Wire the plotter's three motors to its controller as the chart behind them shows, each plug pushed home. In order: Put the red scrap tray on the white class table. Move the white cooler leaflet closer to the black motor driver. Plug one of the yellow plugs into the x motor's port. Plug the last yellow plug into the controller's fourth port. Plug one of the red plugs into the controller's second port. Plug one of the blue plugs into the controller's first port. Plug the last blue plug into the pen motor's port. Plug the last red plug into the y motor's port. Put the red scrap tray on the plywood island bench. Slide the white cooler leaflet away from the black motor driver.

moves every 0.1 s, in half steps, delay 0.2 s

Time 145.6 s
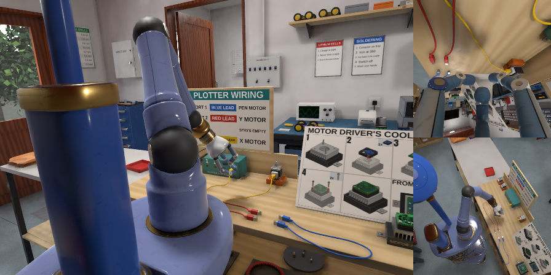C514 R522586479562578496560456567028t500478640i520511647m518490595e464471440

R504498485499514498500
hold
hold
hold
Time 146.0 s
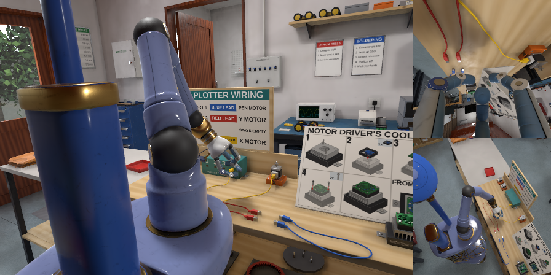C514 R524586475563577488567455559028t500478640i520511647m518490595e464471441

B497498500
B488493500
B476485500
B467479500
B463477500
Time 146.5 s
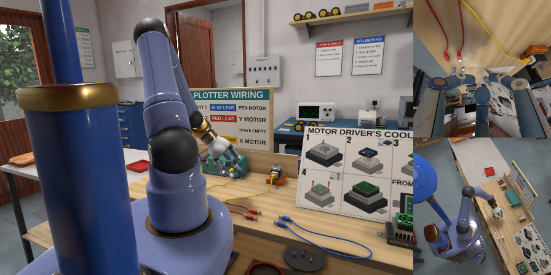C514 R524586473563577487567455559028t500478640i520511647m518490595e464471438

B464477500
B469481500
B480487500
hold
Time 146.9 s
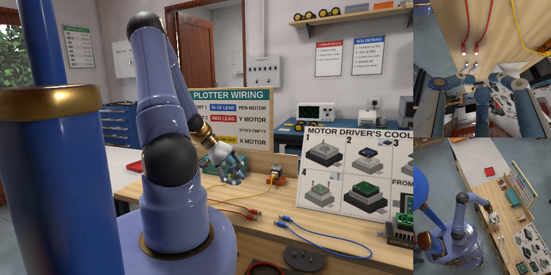C514 R524586453563577487567455559028t500478640i520511647m518490595e465471417

hold
hold
hold
hold
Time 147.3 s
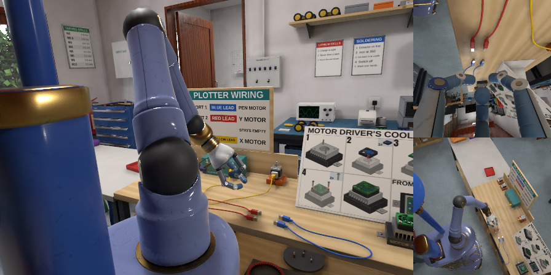C514 R525586449563577487567455559028t500478640i520511647m518490595e465471415

hold
hold
hold
R501510498
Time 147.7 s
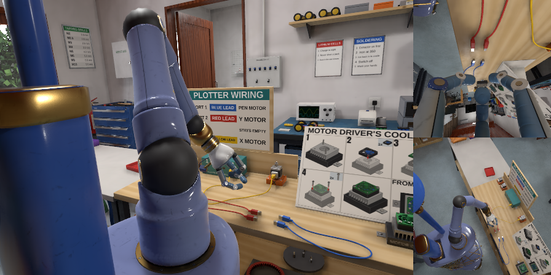C514 R524586449563577487567455559028t500478640i520511647m518490595e465471415

R501522498
R501540498
R501556496
R501564496
